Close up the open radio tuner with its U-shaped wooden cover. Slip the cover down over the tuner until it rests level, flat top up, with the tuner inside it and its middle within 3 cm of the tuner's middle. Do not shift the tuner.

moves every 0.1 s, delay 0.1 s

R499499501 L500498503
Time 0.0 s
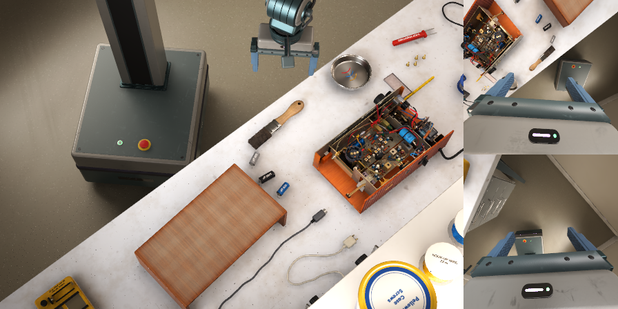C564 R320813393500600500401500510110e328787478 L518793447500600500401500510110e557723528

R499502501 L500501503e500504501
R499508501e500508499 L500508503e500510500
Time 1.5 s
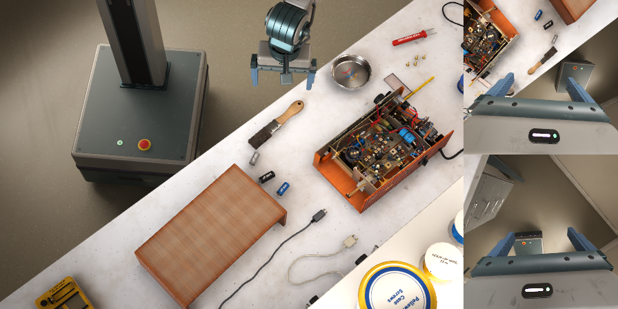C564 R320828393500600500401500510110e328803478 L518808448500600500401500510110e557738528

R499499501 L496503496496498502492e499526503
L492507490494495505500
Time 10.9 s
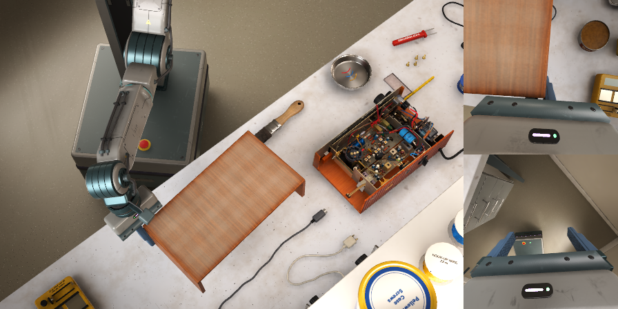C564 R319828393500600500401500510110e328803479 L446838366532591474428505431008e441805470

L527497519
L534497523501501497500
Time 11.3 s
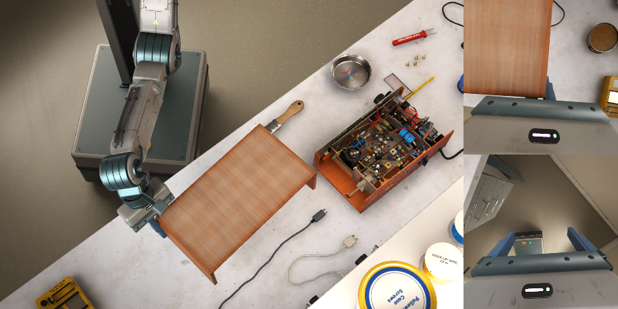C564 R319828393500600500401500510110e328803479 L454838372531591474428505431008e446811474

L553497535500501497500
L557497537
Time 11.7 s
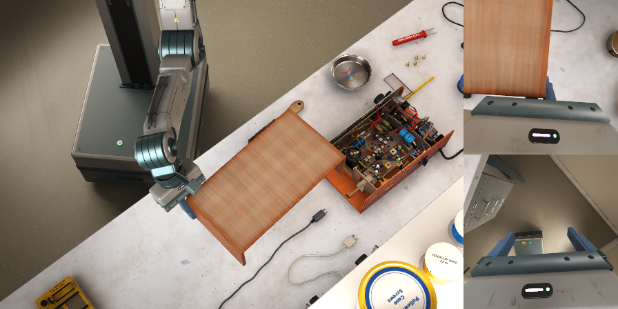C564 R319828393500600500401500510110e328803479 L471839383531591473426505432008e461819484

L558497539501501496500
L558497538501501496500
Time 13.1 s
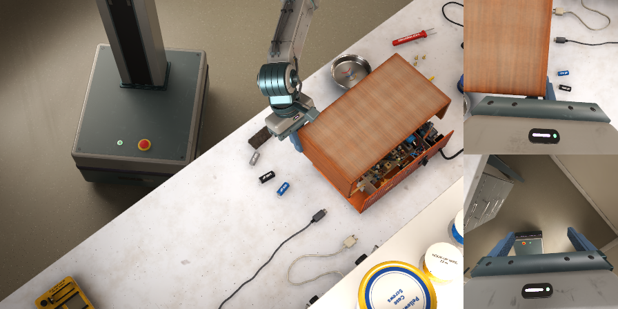C564 R320828393500600500401500510110e328802478 L532842425530591471423505437008e534800529

L506497506
hold
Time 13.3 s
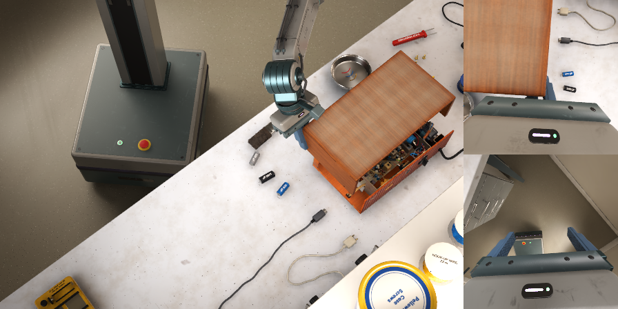C564 R320828393500600500401500510110e328802478 L534842426530591471423505437008e536797531

hold
hold
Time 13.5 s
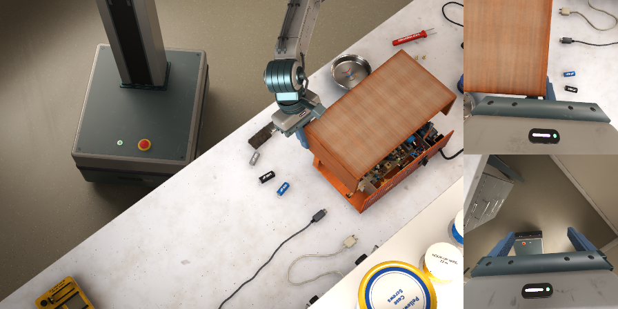C564 R320828393500600500401500510110e328802478 L535842427530591471423506437008e537797532

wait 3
L499496503500501498500
hold
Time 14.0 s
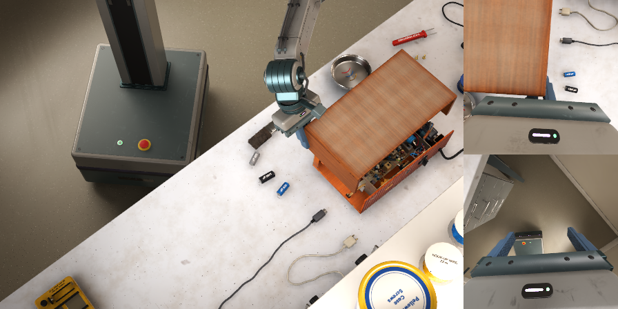C564 R320828393500600500401500510110e328802478 L535842427531591471423506437008e537797532

hold
L499497502500500497500
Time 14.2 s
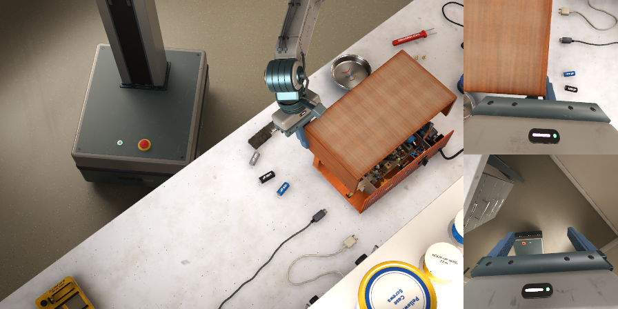C564 R320828393500600500401500510110e328802478 L535842427530591471422505437008e538796532

hold
hold
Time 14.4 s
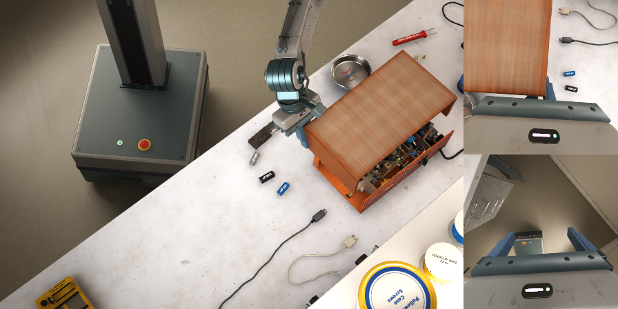C564 R320828393500600500401500510110e328802478 L535842427530591471422505437008e537796532

L500497501498500496500
L501498501496500494500
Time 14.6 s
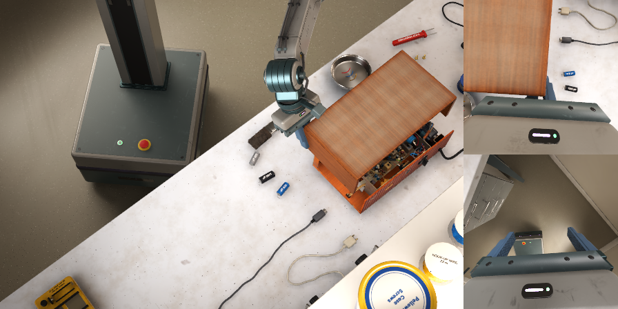C564 R320828393500600500401500510110e328802478 L535842427530591471422505437008e537796532

L501502502
L501506502
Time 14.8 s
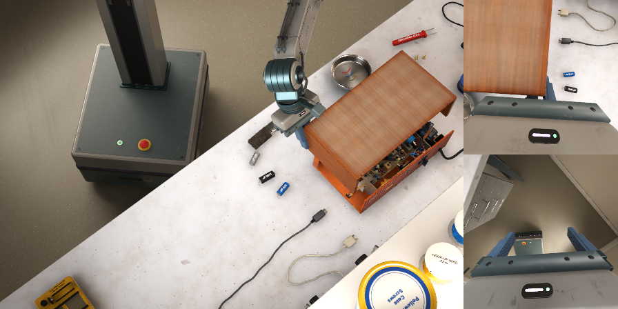C564 R320828393500600500401500510110e328802478 L535843427531590469423505437008e537796533

L501511502
L501513503
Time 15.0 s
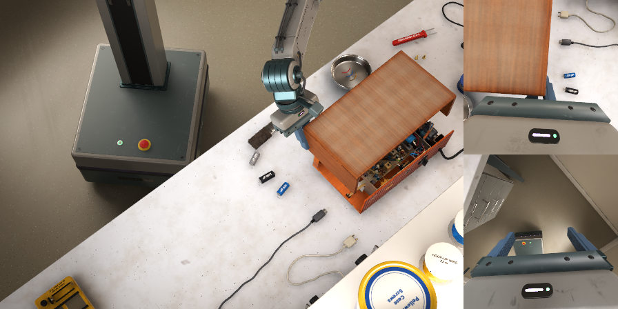C564 R320828393500600500401500510110e328802478 L535844427533589467423505437008e536797534

L501511503
L502507504
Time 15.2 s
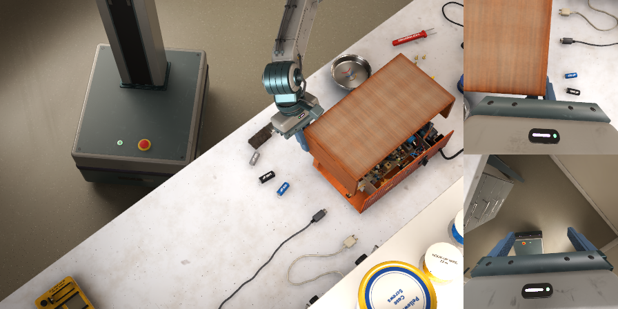C564 R320828393500600500401500510110e328802478 L535847427532589467423505437008e535799534

L502503504499500498500
L501501504498500499500
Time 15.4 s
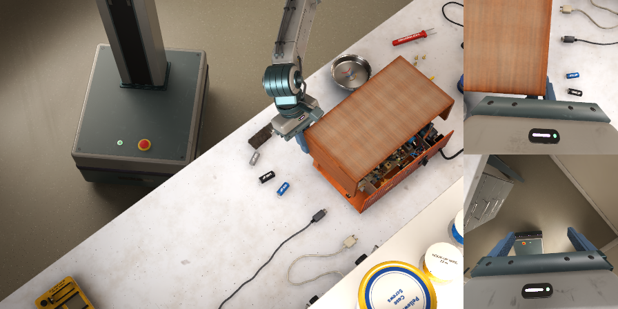C564 R320828393500600500401500510110e328802478 L536849427533589467423505437008e535800534

L500502503498500499500
L500505502498500499500
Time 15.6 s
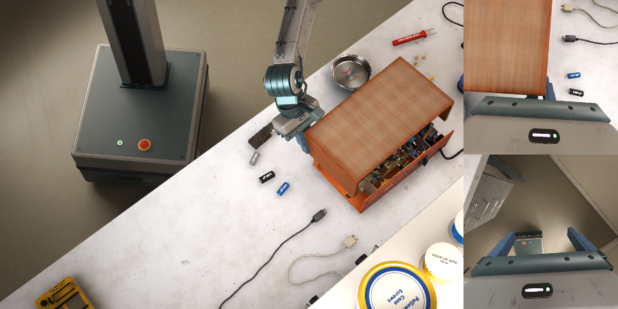C564 R320828393500600500401500510110e328802478 L536850427531589466423503437008e535799536

L500511502498500499500
L500515502
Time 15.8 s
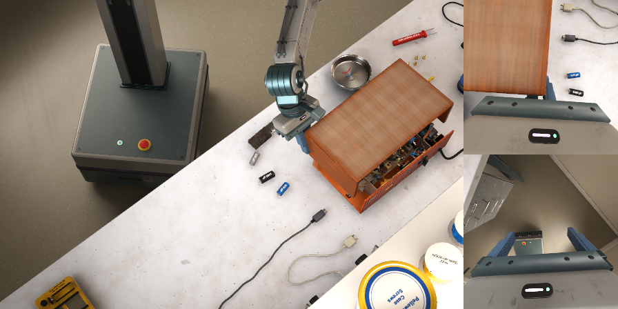C564 R320828393500600500401500510110e328802478 L536851427531589465422502437008e535799536

L500517502
L500515502500500498500
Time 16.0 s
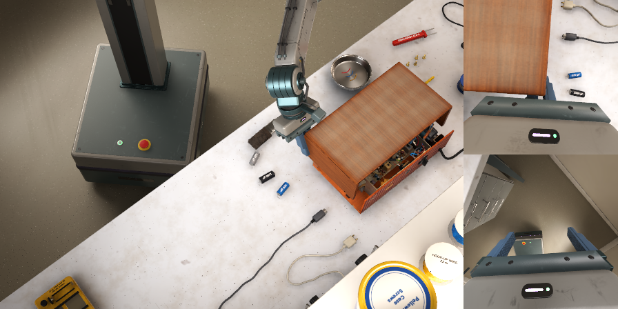C564 R320828393500600500401500510110e328802478 L536854427530588464422500437008e534800537

L500509502
L500502502
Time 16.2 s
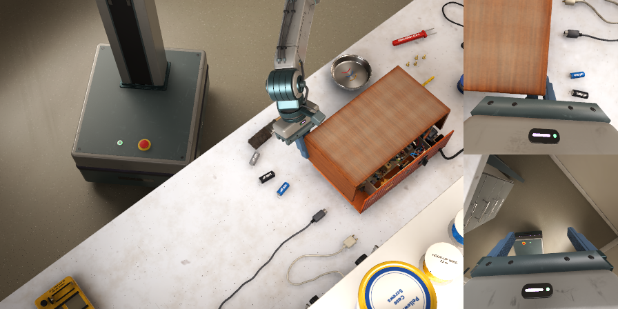C564 R320828393500600500401500510110e328802478 L536858427529588464422500437008e533803537

hold
hold
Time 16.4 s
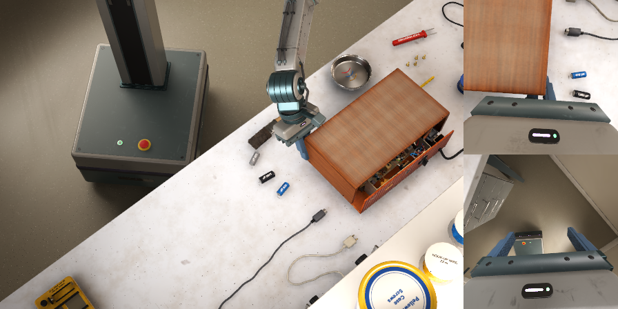C564 R320828393500600500401500510110e328802478 L536859427529589464422500437008e532803538

L500502502499500496500
L500507502
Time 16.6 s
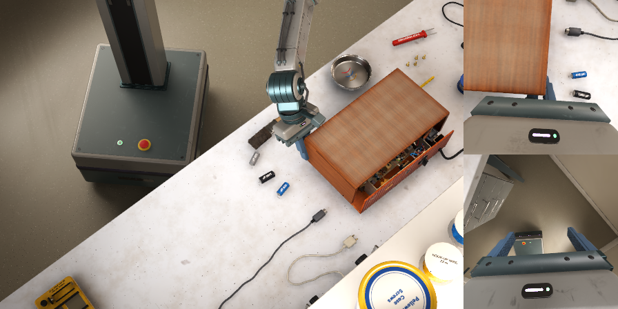C564 R320828393500600500401500510110e328802478 L536859427529588464422500437008e532803538

L499509502
L500506502
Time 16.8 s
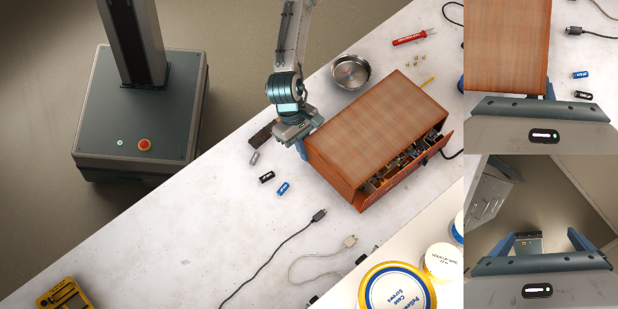C564 R320828393500600500401500510110e328802478 L536862427530588463422500437008e531805538

L500503502500499498500
L500501501501499499500
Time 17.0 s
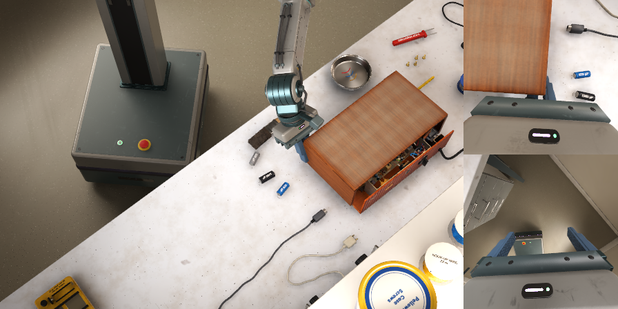C564 R320828393500600500401500510110e328802478 L536863427530588463422500437008e530806538

L500501501502499499500
L500502501503500499500
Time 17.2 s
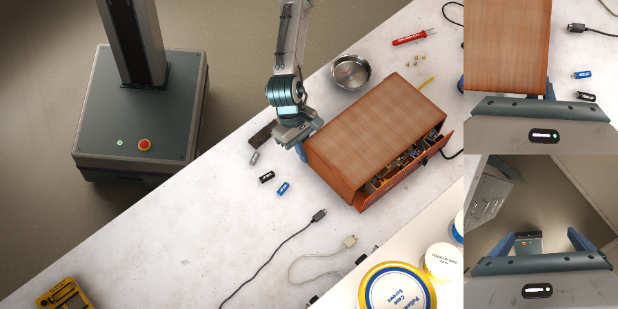C564 R320828393500600500401500510110e328802478 L536864427529588463423499437008e529806538

hold
hold
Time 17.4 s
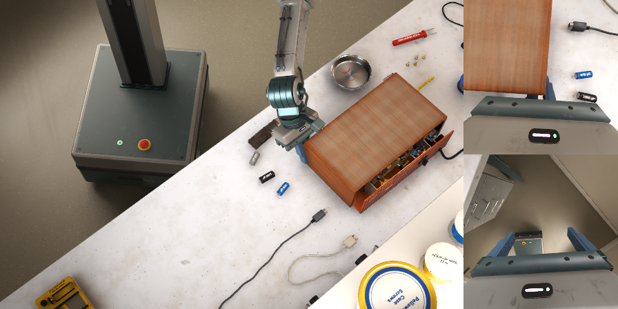C564 R320828393500600500401500510110e328802478 L536865427529589465423500437008e529807537

L499498502
L499498502500500499500
hold
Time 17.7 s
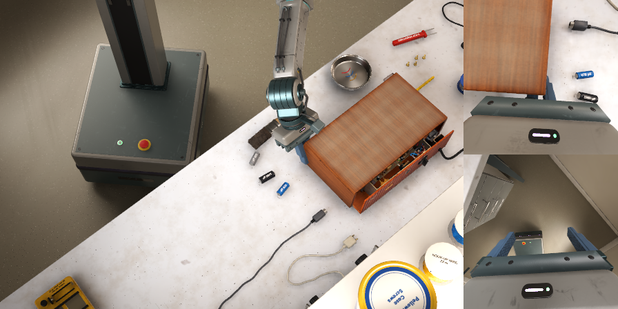C564 R320828393500600500401500510110e328802478 L536865427529589465422501437008e528807537

hold
L499498501499500501510
L500498501499500501505
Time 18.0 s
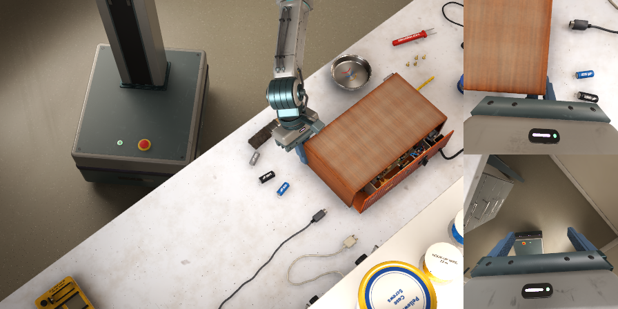C564 R320828393500600500401500510110e328802478 L536865427529589466422501437008e528807537

hold
L500499501
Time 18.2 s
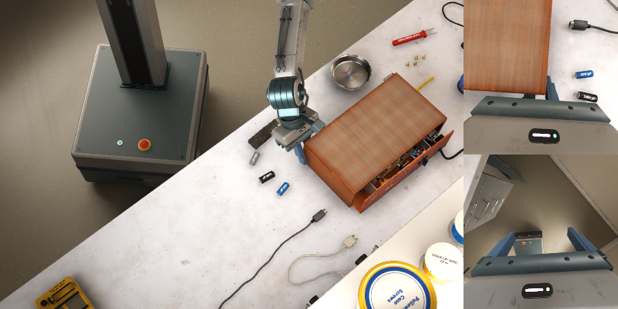C564 R320828393500600500401500510110e328802478 L536865427528589465422500437018e528807537

hold
hold
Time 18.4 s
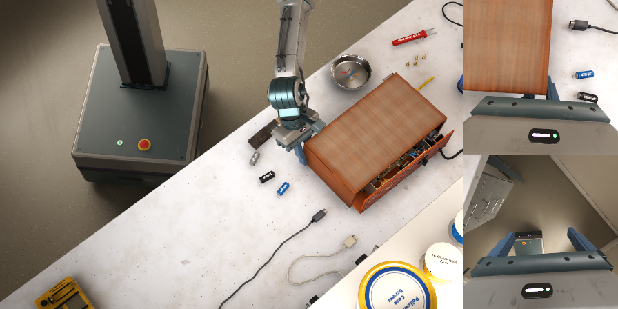C564 R320828393500600500401500510110e328802478 L536865427528589465422500437013e529807537

L498497502
L495489506
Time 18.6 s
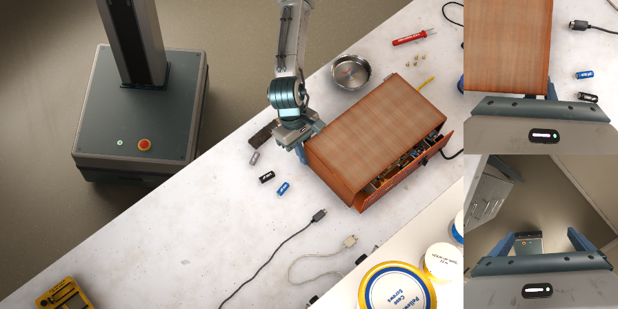C564 R320828393500600500401500510110e328802478 L536865427528589465422500437013e529807537

L491480511500500500540
L488471516500500500540
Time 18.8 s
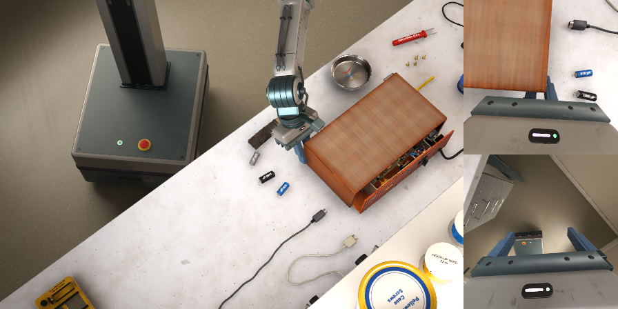C564 R320828393500600500401500510110e328802478 L535864428528589465422500437013e529806537

L486468518500500500540
L488472516500500500540
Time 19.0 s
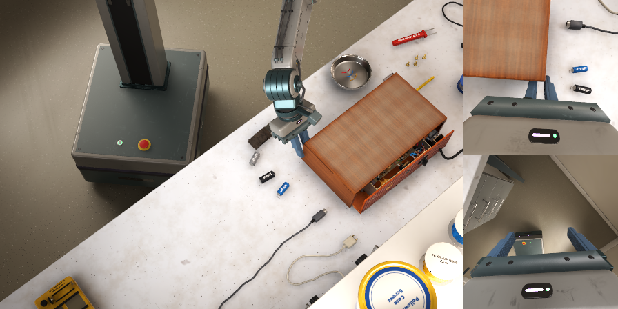C564 R320828393500600500401500510110e328802478 L533859431528589465422500437013e532803539

L492480512500500501540
L501487511501501501540
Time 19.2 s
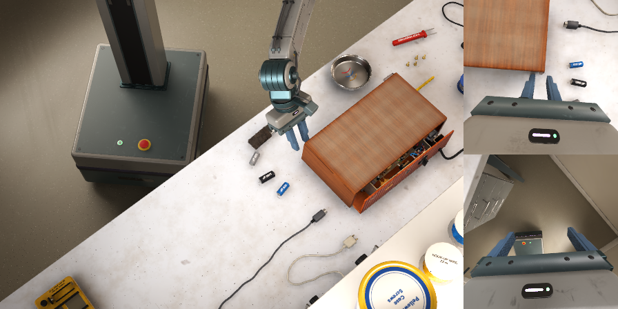C564 R320828393500600500401500510110e328802478 L531854433528589465422500437034e536799541

L510491513502502502522
L521492519503502503500
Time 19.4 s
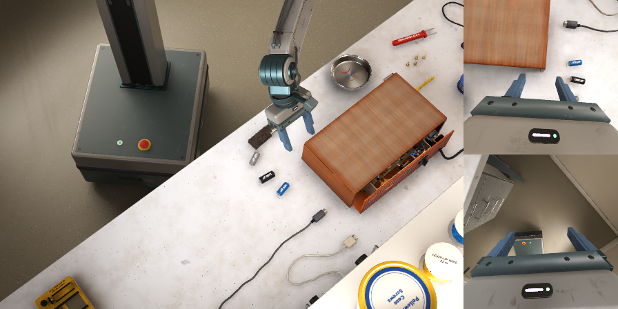C564 R320828393500600500401500510110e328802478 L531852435527590465422499437066e538796542

L527491523504502504500
L527491520504502503500
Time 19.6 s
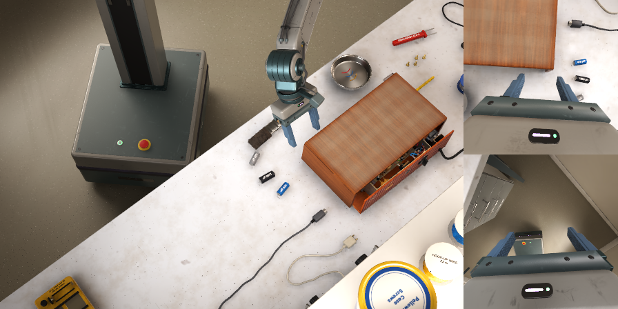C564 R320828393500600500401500510110e328802478 L535851438525591466421499438066e543788543

L522492512503502503500
L515494503502501502500
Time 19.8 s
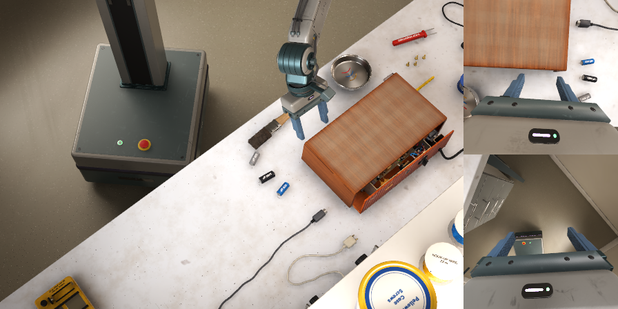C564 R320828393500600500401500510110e328802478 L540850442523592468421499439066e550775543

L510496497
L507498494
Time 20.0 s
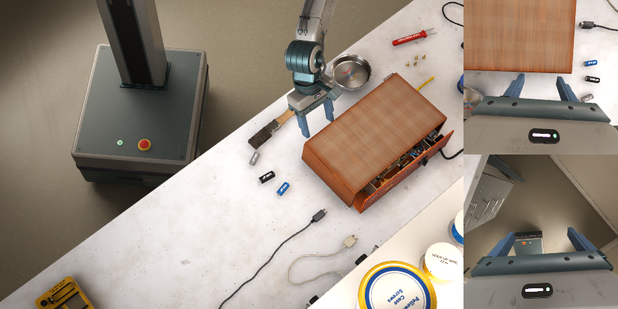C564 R320828393500600500401500510110e328802478 L543849442521593469420498440066e553768542

L506498493
L507498492
